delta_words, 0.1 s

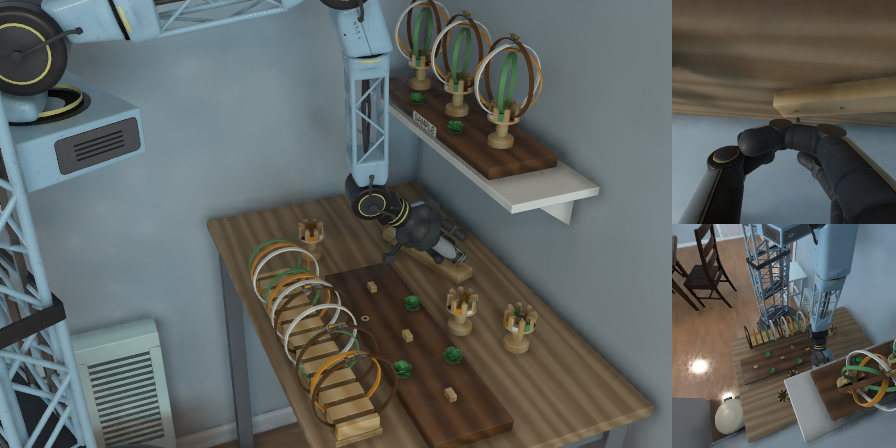R 263 874 1340, 73 65 22, -31 3 95, 34, tips 0 -11 175, 30 -25 119, 0 47 179, -30 31 178. Base. Camera 949, 0 51 86, 100 0 0

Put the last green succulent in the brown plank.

R left 10 up 5 near 11 ccw 7 close 15t500504499i500500500m500492499r500500500 B500500500
